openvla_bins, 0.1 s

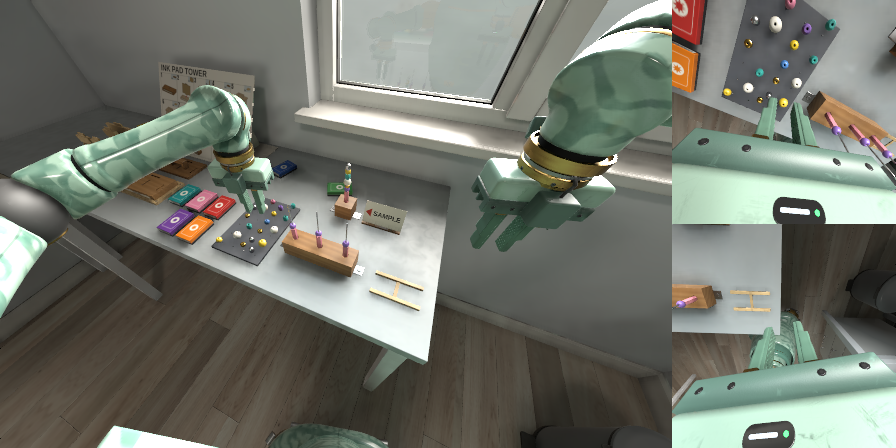R 230 24 331, -1 67 74, 99 11 -9, 26. L -190 -40 526, 1 67 74, 99 10 -10, 21. Base. Camera 475, 0 -67 -74

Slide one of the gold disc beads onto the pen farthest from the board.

128 128 128 128 128 128 61 124 136 139 128 128 128 48 128 128 128
